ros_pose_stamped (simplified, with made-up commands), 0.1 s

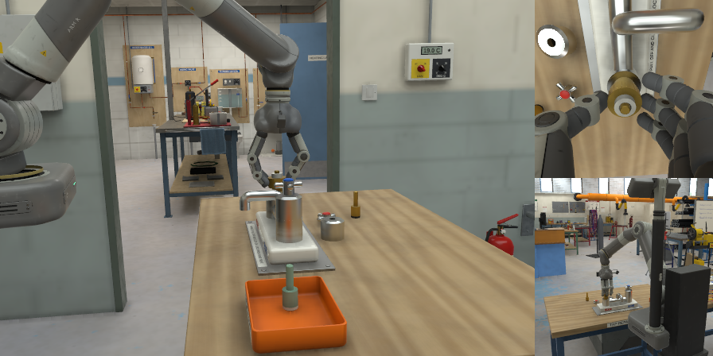R 630 48 141, -2 0 -100, -97 26 3, 38, tips 0 -31 176, 30 31 178, 0 30 180, -30 31 178. Camera 304 -1018 349, 27 95 -19, 96 -28 -3
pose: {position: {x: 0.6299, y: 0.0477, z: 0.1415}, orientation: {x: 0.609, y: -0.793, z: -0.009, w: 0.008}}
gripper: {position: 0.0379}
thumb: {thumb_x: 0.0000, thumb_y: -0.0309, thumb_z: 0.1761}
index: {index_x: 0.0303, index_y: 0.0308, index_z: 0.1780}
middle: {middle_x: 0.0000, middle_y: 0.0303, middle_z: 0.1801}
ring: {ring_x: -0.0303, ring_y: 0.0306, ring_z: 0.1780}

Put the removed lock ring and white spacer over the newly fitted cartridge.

pose: {position: {x: 0.6295, y: 0.0482, z: 0.1344}, orientation: {x: 0.609, y: -0.793, z: -0.009, w: 0.008}}
gripper: {position: 0.0234}
thumb: {thumb_x: 0.0000, thumb_y: -0.0168, thumb_z: 0.1719}
index: {index_x: 0.0303, index_y: 0.0309, index_z: 0.1780}
middle: {middle_x: 0.0000, middle_y: 0.0100, middle_z: 0.1741}
ring: {ring_x: -0.0303, ring_y: 0.0306, ring_z: 0.1779}
